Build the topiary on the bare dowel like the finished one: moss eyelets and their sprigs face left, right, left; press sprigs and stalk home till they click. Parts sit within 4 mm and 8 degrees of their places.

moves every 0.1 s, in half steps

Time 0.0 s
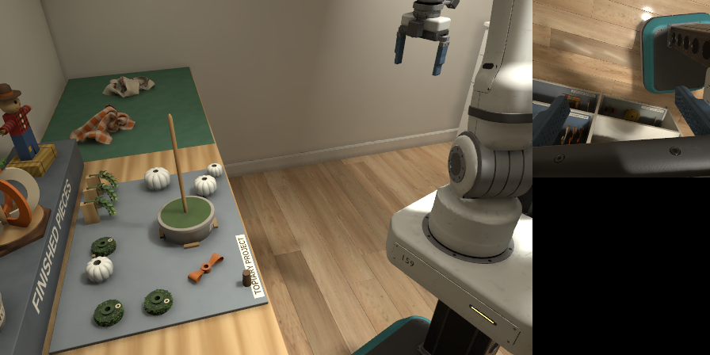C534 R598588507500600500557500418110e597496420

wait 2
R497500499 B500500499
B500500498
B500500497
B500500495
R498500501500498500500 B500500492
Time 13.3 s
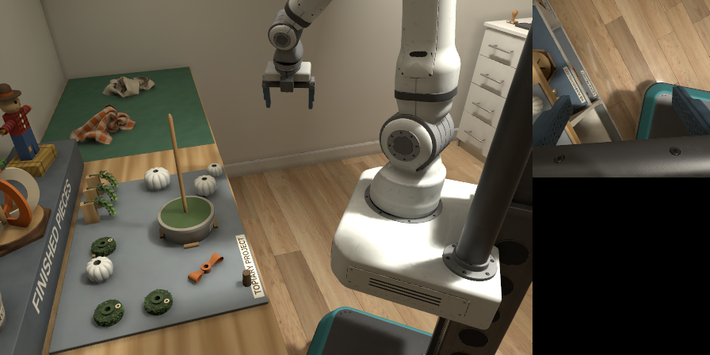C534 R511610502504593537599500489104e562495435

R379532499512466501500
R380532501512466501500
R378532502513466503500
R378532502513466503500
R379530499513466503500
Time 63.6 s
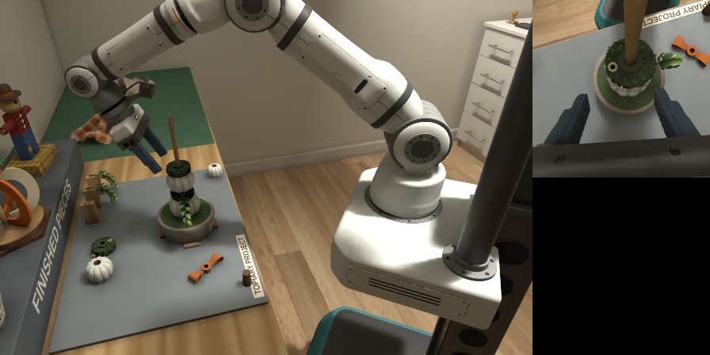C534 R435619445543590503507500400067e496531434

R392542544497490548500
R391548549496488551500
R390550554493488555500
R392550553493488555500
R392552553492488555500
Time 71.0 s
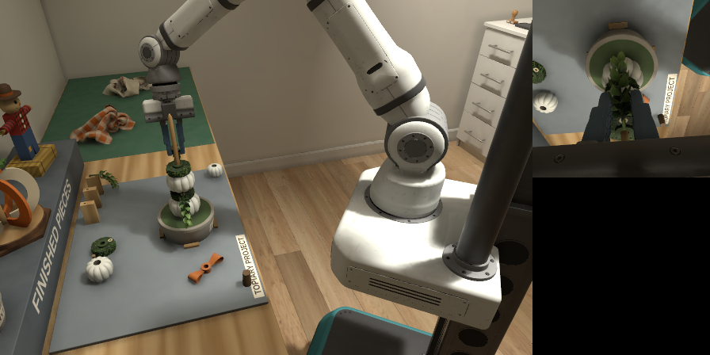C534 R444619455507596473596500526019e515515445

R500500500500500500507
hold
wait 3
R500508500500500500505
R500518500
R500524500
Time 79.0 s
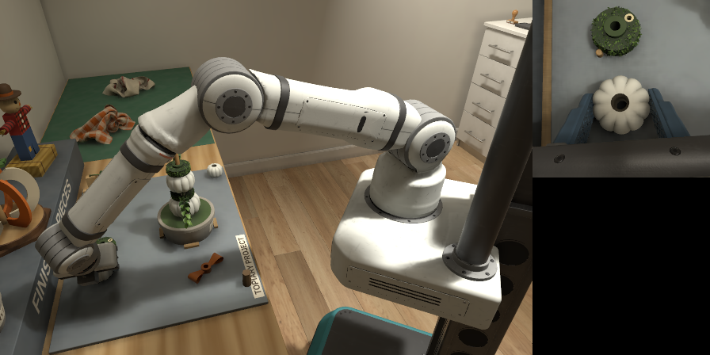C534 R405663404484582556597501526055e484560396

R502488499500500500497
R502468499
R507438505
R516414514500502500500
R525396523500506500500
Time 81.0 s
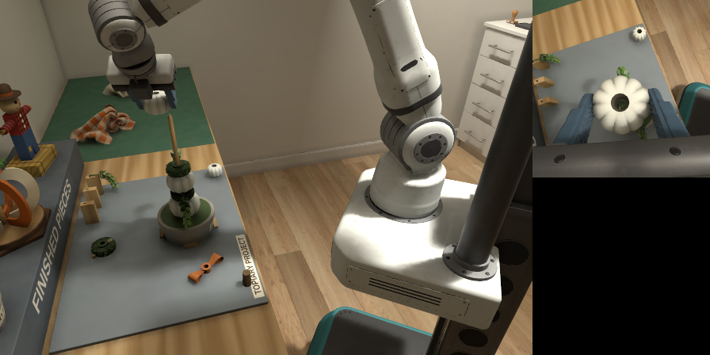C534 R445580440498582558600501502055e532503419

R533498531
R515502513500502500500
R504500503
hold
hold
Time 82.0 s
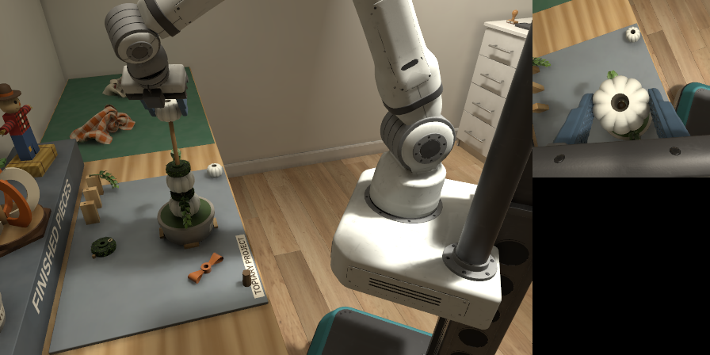C534 R448588443500582557600501500055e533503420

R500572500
R500590500
R500594500
R500584500
R500568500
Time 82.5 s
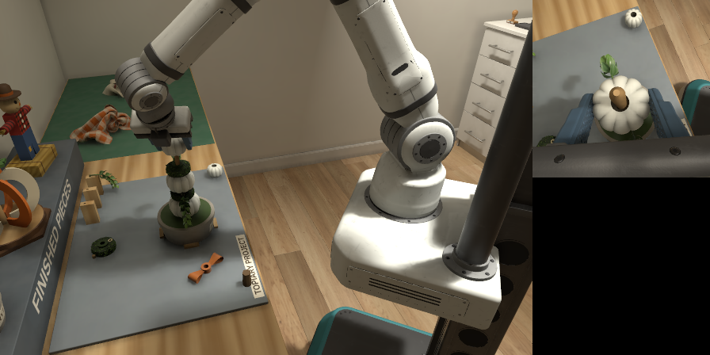C534 R447609443500582558600500500055e524507419

R502548499
R502532499
R500516500
hold
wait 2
R500500500500500500512
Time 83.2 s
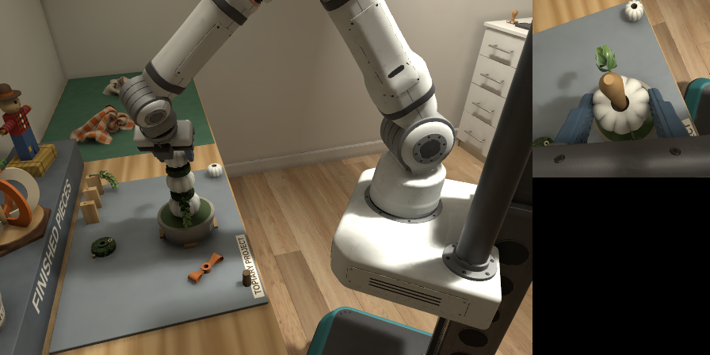C534 R447615443500582557600500500055e520509419

hold
hold
hold
hold
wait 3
R500488491
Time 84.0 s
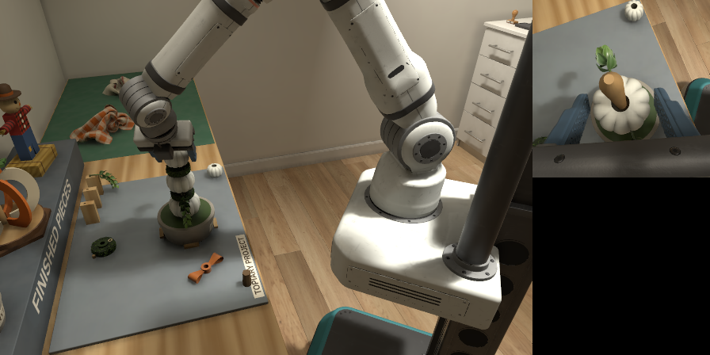C534 R447615443500582557600500500067e520509419

R500478482
R497480466501502502500
R489494454498504501500
R469518442
R451536437497504499500
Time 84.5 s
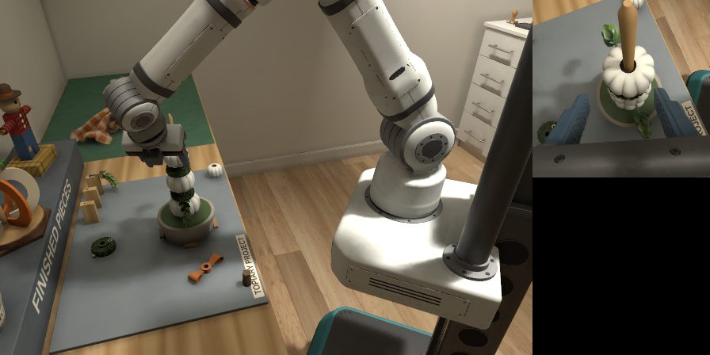C534 R444614432500582557600501498067e519511415

R435552449500502500500
R422560465500498500500
R416566483500494500500
R413568491500492500500
R414570498501492502500
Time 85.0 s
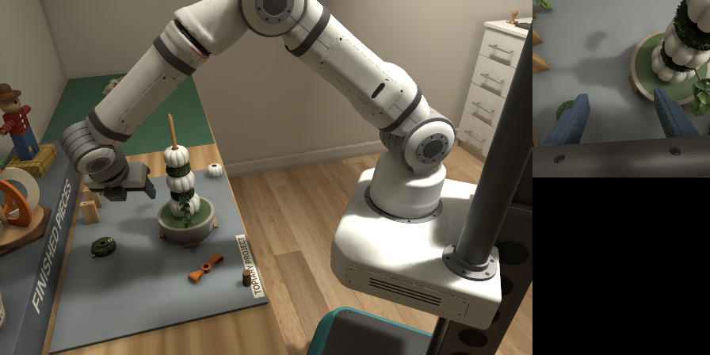C534 R424629425500582557600500501067e501527409

R415570499501492502500
R416572501501492502500
R417574503501492502500
R425574501501492502500
R436570502500492500500
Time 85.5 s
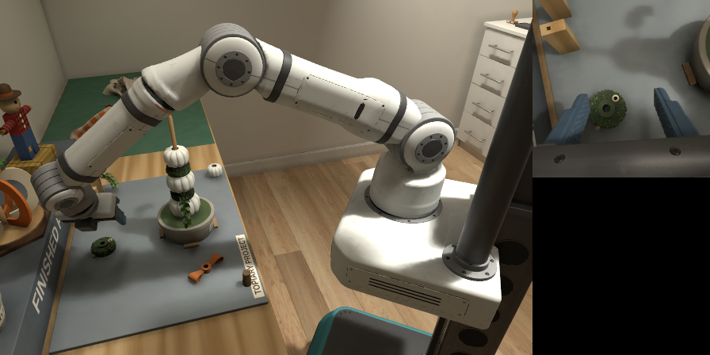C534 R404648425496582557600500507067e486549408

R456558501
R477544503
R492524502
R498508501
hold
hold
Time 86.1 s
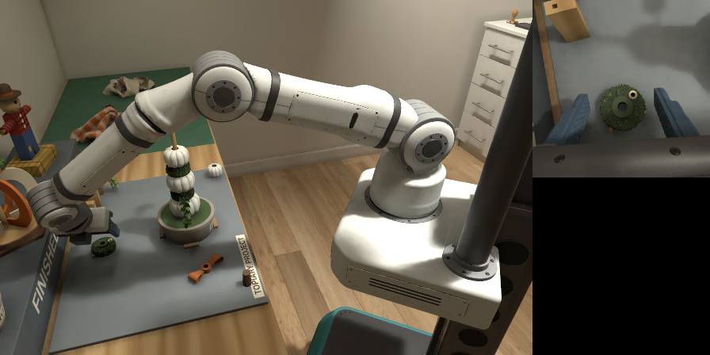C534 R399655425495582557600500508067e481560407

hold
R500518500
R500536500501498502500
R500546500
R500538500
R500520500
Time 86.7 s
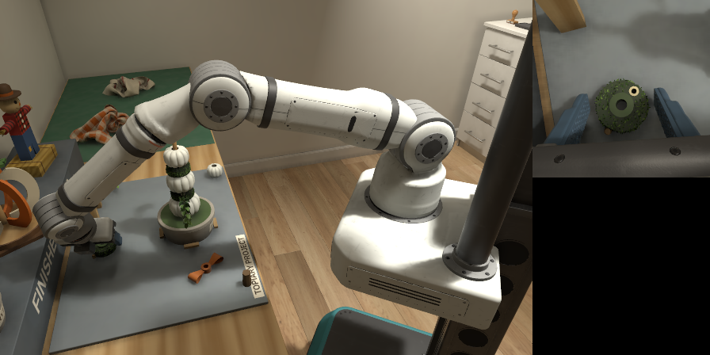C534 R399663425494582558600501509067e480565407

hold
hold
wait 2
R500500500500500500485
hold
hold
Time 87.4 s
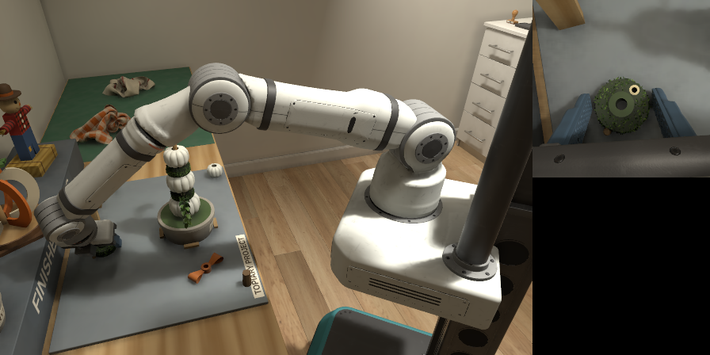C534 R399664425494582558600501509058e479565407

hold
R502496499
R502478499500502500500
R505454502499504498500
R514426506497516499500
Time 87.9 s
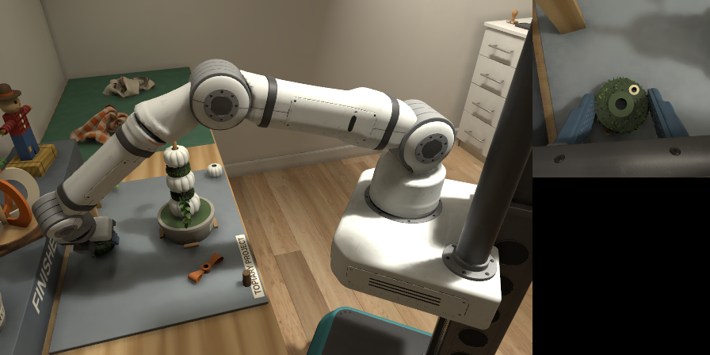C534 R400660425495582558600501508054e480563407

R529408513496530500500
R545396518494548501500
R555394522494560501500
R560392522496568500500
R557392521496572500500
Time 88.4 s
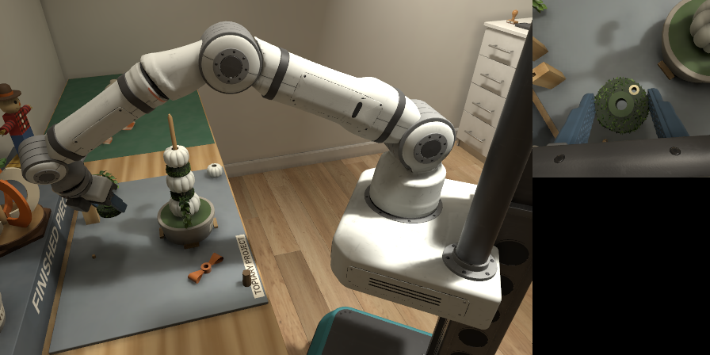C534 R411635429516584551595501468054e485549413

R554392520496574502500
R552392519496574502500
R550392516498572501500
R547390515498574501500
R547392515498574501500
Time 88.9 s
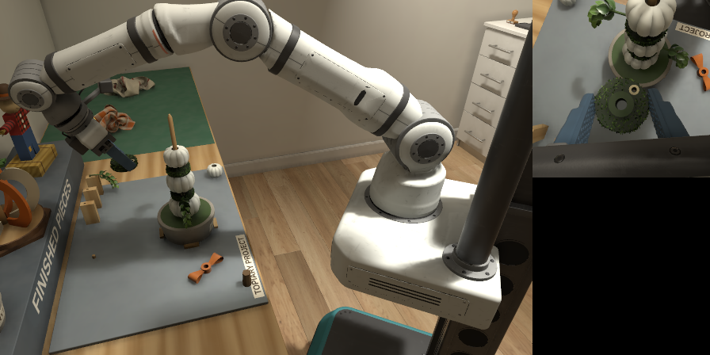C534 R423608434541586530558501418054e490538421

R546394517498574501500
R548402516498572501500
R550410516500572500500
R554422516501572497500
R556438515499570494500
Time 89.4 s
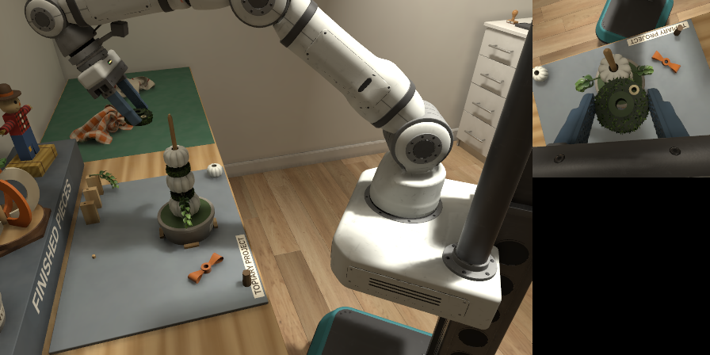C534 R436585438549587500498501400054e499527432

R560462513497568490500
R559484511497562488500
R548500507497548488500
R534508506496530491500
R518508500497514495500
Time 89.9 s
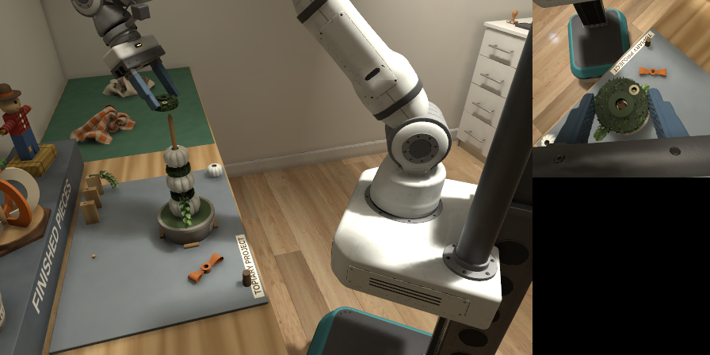C534 R448581441550582474453500412054e509518439

R507504501499506498500
hold
hold
hold
R500512500500498500500
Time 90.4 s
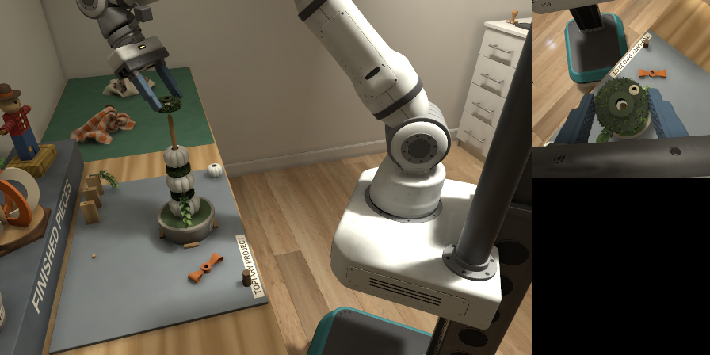C534 R449581441550582472451500413054e510518439

R500524500
R500534500
R500538500
R500554500
R500570500
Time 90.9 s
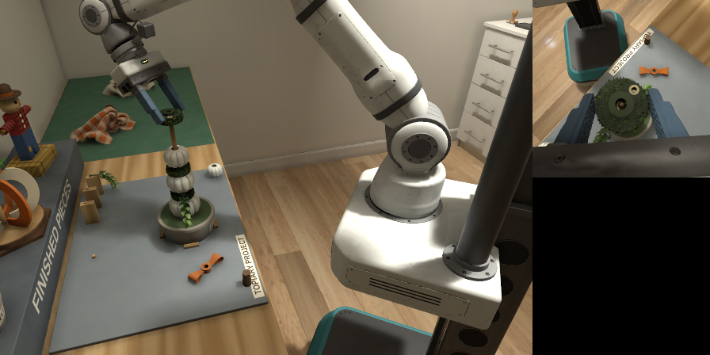C534 R449590441550582472452500412054e508520439

R500574500
R500564500
R502548499
R500532500
R500516500
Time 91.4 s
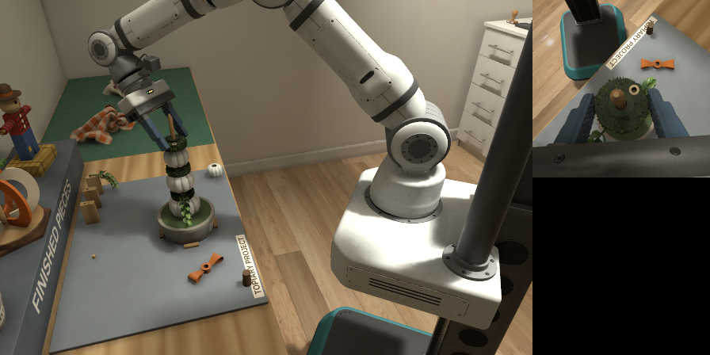C534 R449605441551582472452500412054e504523440

hold
hold
hold
R500500500500500500513
hold
hold
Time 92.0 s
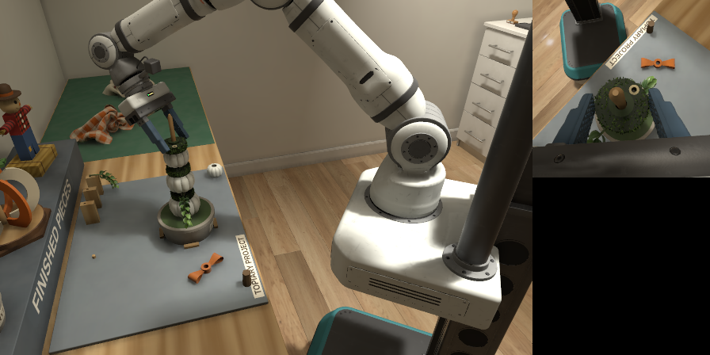C534 R449605441550582472452500412060e504523440

hold
hold
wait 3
R493486504
R483476511501498502500
R467480523504494509500
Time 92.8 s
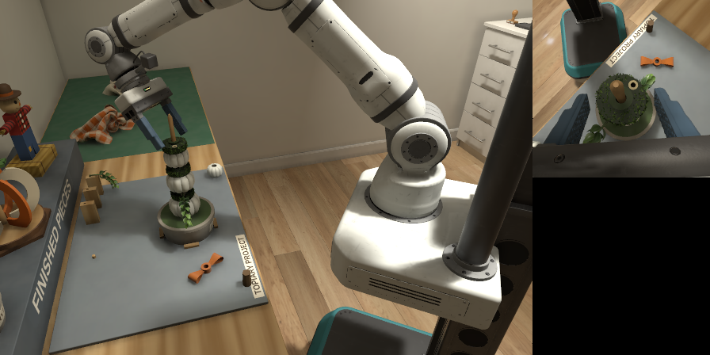C534 R447602442550582473453500412067e504524440

R454496534507488514500
R441514543511480522500
R433526549513476527500
R428532549512474530500
R428536549511474530500
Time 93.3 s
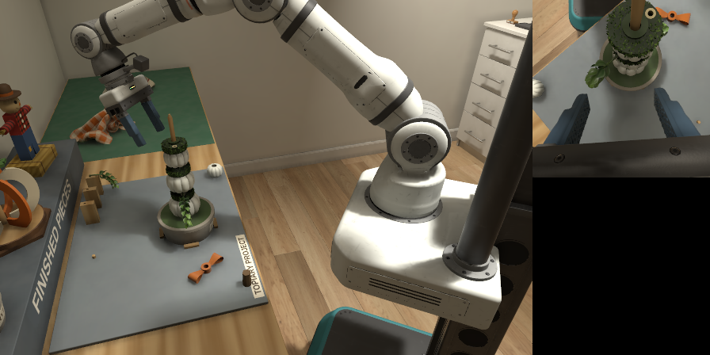C534 R431607453535593489469500405067e499529441

R428538549510474533500
R426540550508476534500
R426540550508476534500
R426544550505474533500
R425546548505474533500
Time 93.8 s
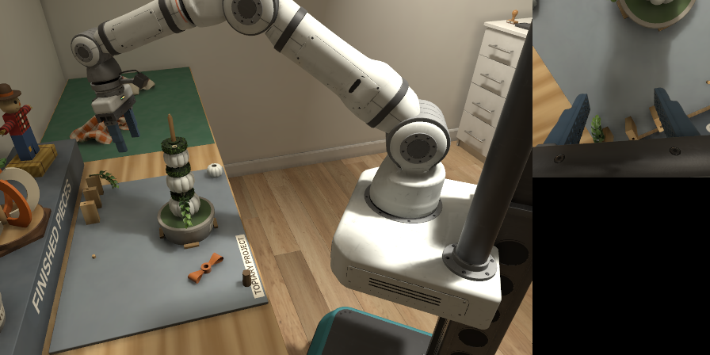C534 R412617465510600499491500400067e495535444

R427548547503474534500
R426552545502474535500
R425552548499474534500
R425554546497476535500
R425556543496476533500
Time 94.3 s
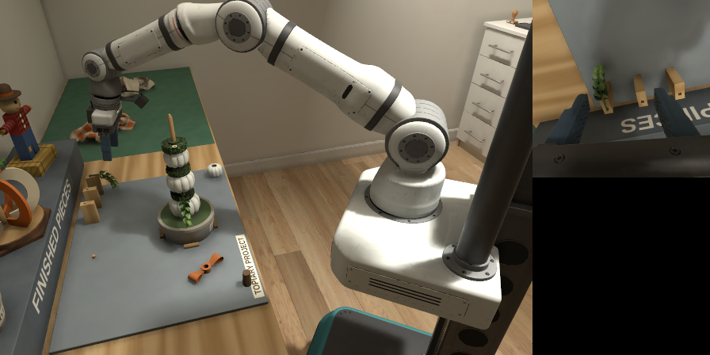C534 R394630476481598498512500401067e490544451

R429560542496476533500
R436562538496478529500
R456558528495484522500
R474548515497492513500
R489526505499496507500
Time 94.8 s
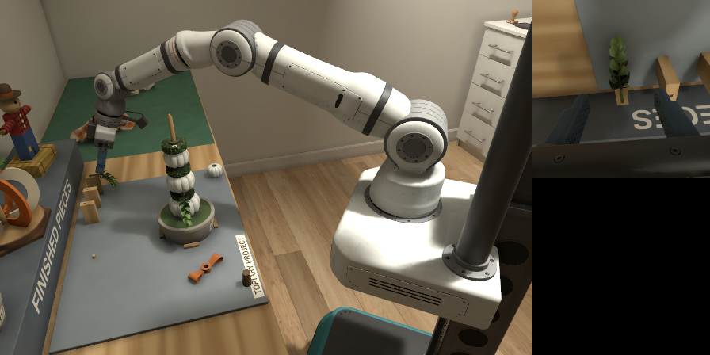C534 R382644483465593491526501403067e485559458

hold
hold
R502500499
hold
R502512499500502500462
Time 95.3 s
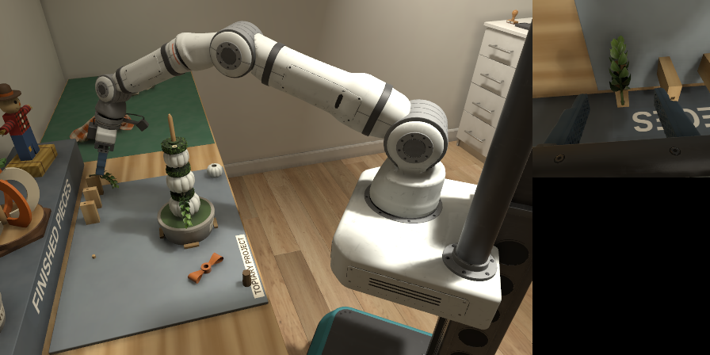C534 R382644483465593491527501404067e485559458

R502530499
R502544499
R500544500
R500530500
R500514500
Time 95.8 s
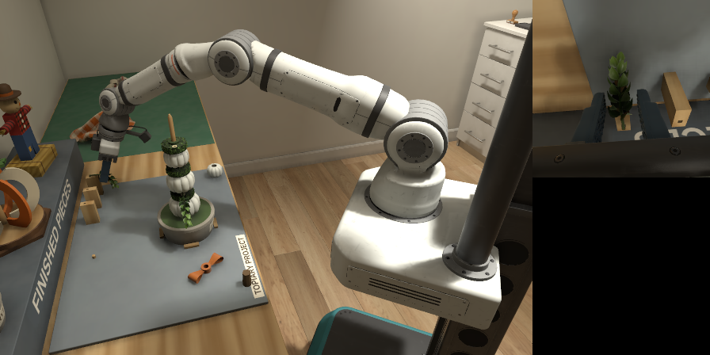C534 R382653483465593491526501403029e484564459

hold
hold
R500498500499500498497
hold
R500500500500500500497
hold
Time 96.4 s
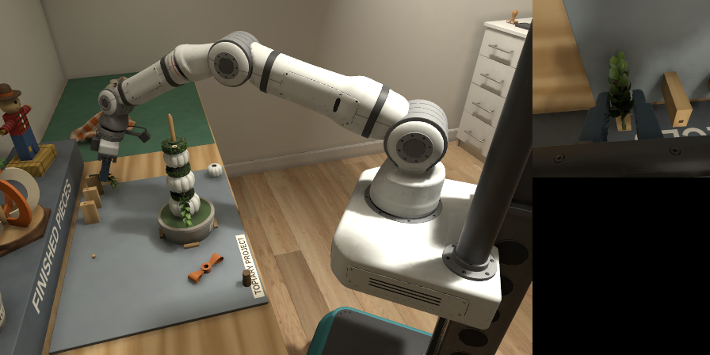C534 R382653483465593491526500403023e484564459

R502500499500500500497
hold
R500500500500500500497
hold
R500496500500500500497
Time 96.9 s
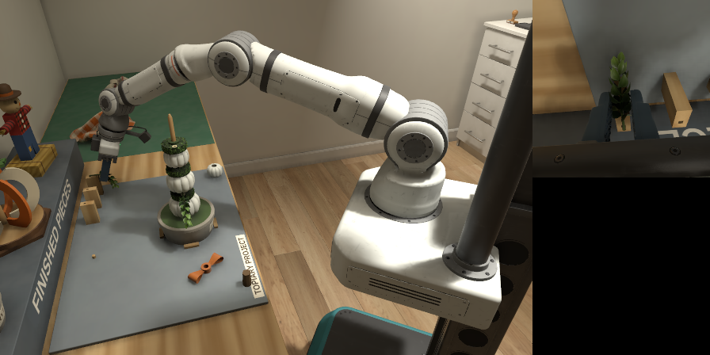C534 R382653483465593491526500403018e484564459

R500478500
R502458499500500500497
R505446496500502500500
R508448489500506500497
R520450472501516497497
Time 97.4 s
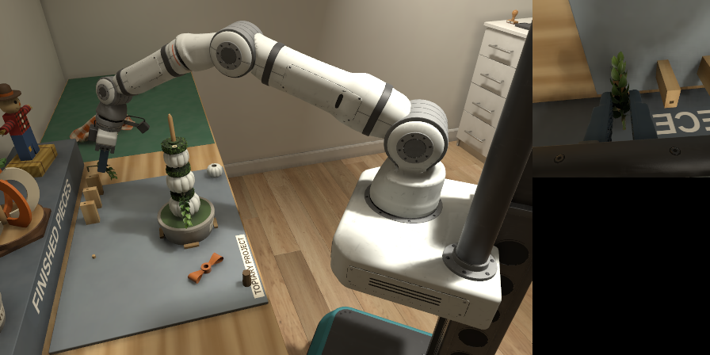C534 R383644482465593492524500403016e486558458

R534450452501528497497
R551448431500540496500
R558450418499548494497
R562452414499552494500
R564452413499552494500
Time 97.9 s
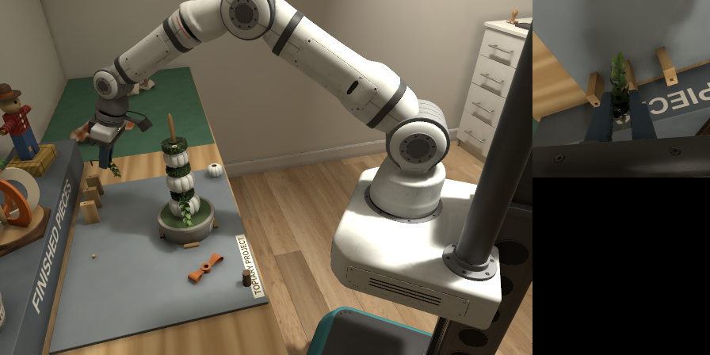C534 R394632466467594503490500400015e495535445

R567452414499552494500
R569452415499550494500
R570454416498550496500
R572454416498550496500
R573456417498550496500
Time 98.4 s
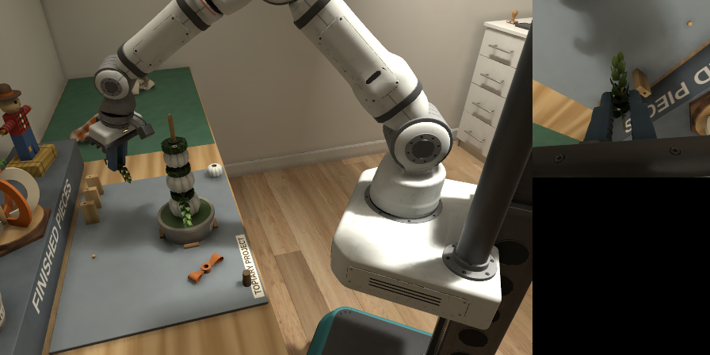C534 R412620444474595515449500414015e508519430

R577458420499550498500
R581458425497550499500
R587456428497550499500
R593456434499550498500
R597458443499548498500
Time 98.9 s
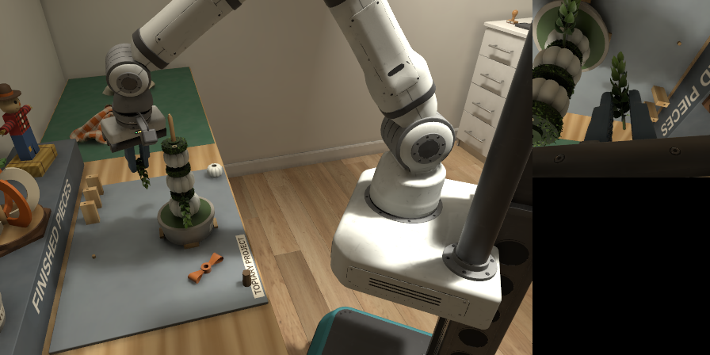C534 R433610426483596523418499443015e523507421

R596460460499546498500
R589462476499542498500
R570472488500534500500
R547480497500524500500
R525490501502514499500
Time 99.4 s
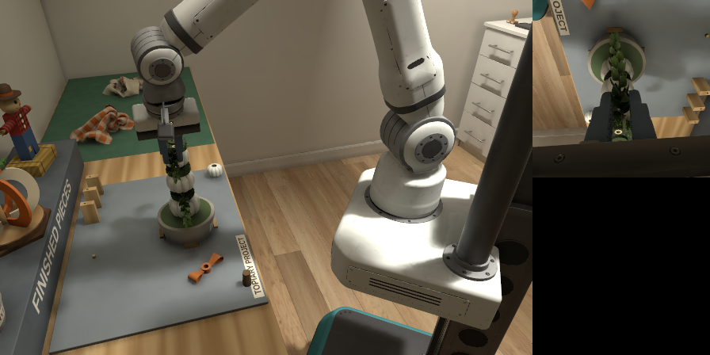C534 R453602420490596527404499471015e538501419

hold
hold
R500500500499500498500
hold
hold
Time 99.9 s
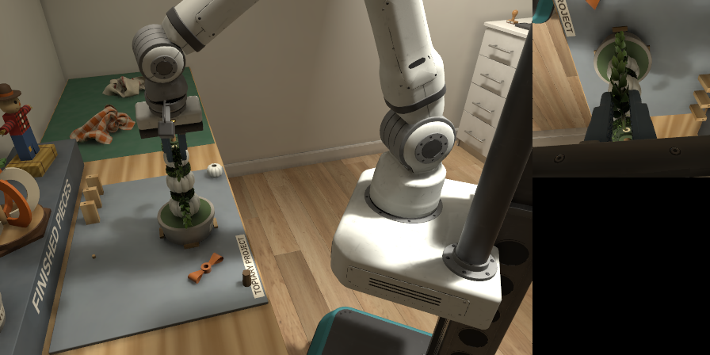C534 R454601420492596528403500474015e538500419

R494500519
R489500537
R486500545
R491500536
R494502521
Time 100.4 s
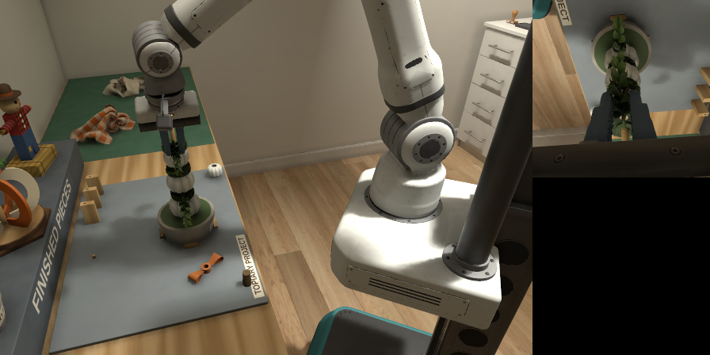C534 R451601427492596528403500474016e537501421

R499506507
R500512500
R502514499500498500507
R500510500
hold
